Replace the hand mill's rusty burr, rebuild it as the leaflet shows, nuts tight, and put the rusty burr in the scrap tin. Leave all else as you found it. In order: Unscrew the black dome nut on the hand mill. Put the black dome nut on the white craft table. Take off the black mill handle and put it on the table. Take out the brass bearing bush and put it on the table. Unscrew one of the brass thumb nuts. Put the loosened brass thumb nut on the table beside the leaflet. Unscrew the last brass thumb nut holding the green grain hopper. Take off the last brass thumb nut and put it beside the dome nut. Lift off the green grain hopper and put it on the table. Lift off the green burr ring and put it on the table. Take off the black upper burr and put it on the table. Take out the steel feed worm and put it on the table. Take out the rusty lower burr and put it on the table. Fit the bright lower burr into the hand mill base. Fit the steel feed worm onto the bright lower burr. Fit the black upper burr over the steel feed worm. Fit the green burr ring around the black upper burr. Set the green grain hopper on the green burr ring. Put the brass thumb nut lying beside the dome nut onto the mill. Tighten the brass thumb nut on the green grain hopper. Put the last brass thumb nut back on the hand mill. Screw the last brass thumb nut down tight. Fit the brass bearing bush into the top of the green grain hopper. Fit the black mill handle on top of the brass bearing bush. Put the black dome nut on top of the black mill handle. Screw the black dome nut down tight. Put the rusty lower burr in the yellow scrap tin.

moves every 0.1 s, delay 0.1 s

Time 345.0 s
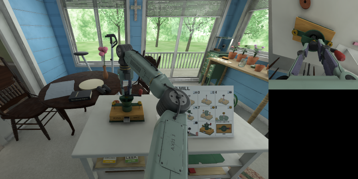C529 R487585397500600500593500536027e534558327

R500500500500513500500e501491496
R500500500500535500500e502485494
R500500500500552500500
R500500500500558500500e500492498
R500500500500559500500
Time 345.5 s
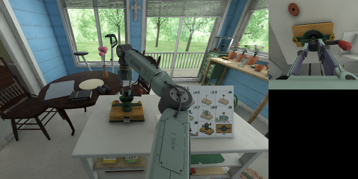C529 R487585397500600500599500486027e534554326

R500500500500561500500e499492498
R500500500500560500500
R500500500500559500500e499494498
R500500500500560500500
R500500500500560500500e499493498
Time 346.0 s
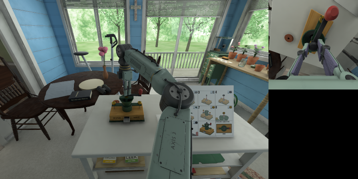C529 R487585397500600500536500407027e535551324

R500500501500560500500
R500500501500559500500
R500500501500560500500
R500500501500560500500e500496497
R500500500500560500500
